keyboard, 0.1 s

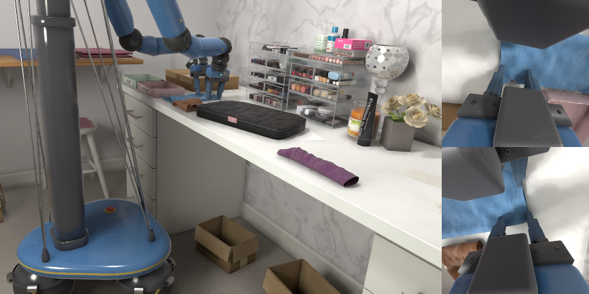R -12 353 1739, -12 97 20, 85 0 52, 47. L -62 354 1802, 13 97 -21, -85 0 -53, 44. Base. Camera 1126, 2 32 95, 100 -6 0

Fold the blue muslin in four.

R> f2 x3 L> f2
